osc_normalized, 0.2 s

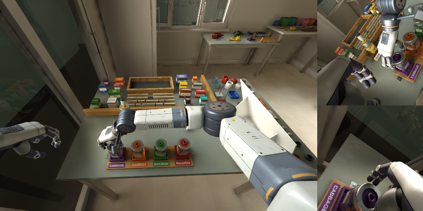R 422 206 123, 1 -1 -100, 12 99 -1, 68, tips 15 5 125, 23 88 125, 6 88 125, -10 40 66, -21 39 60. L 331 349 303, 0 0 -100, -87 50 0, 26, tips 15 -26 124, 23 -67 125, 6 -67 125, -10 -40 66, -21 -39 60. Base. Camera 131 -3 699, 70 -3 -72, -4 -100 0

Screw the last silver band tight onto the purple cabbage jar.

[-0.002, -0.003, 0.003, -0.001, 0.003, 0.443, -0.42, 0.000, 0.000, 0.000, 0.000, 0.000, 0.000, 0.000, 0.000, 0.000, 0.000, 0.000, 0.000, 0.000, 0.000, 0.000, 0.000, 0.000, 0.000, 0.000, 0.000, 0.000, 0.46, 0.000, 0.000, 0.000, 0.000, 0.000, 0.000, 0.000, 0.000, 0.000, 0.000, 0.000, 0.000, 0.000, 0.000, 0.000, 0.000, 0.000, 0.000]
